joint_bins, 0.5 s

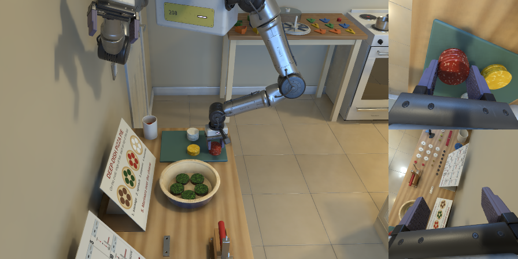R joints 64 -11 -21 95 16 -110 -18, 609 22 727, 64 31 -70, 69 -63 35, 94. L joints -3 35 -70 102 9 -68 106, 138 156 57, 0 0 -100, 58 -82 0, 52. Torso joints 747. Base. Camera 1296 525 1044, -74 -30 -60, -39 92 1

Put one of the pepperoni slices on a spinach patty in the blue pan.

128 128 128 128 128 128 128 255 131 132 130 143 133 116 124 130 128 128 128 128
